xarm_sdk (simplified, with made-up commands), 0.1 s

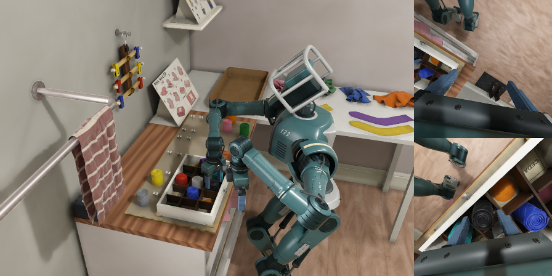R 402 -4 84, 0 0 -100, 78 63 0, 61. L 351 328 290, -1 -1 -100, 0 100 -1, 110. Base. Camera 561 1368 1210, -8 -84 -54, -100 9 0
right.set_servo_cartesian([401.7, -3.8, 83.6, -179.8, -0.1, 128.9])
right.set_gripper_position(473)
left.set_servo_cartesian([351.3, 327.7, 290.4, -179.6, -0.5, -180.0])
left.set_gripper_position(850)
base.move(0.0, 0.0, 0.0)

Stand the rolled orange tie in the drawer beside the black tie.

right.set_servo_cartesian([399.6, -12.0, 113.2, -179.9, -0.1, 128.4])
left.set_servo_cartesian([351.3, 327.8, 290.4, -179.6, -0.5, -180.0])
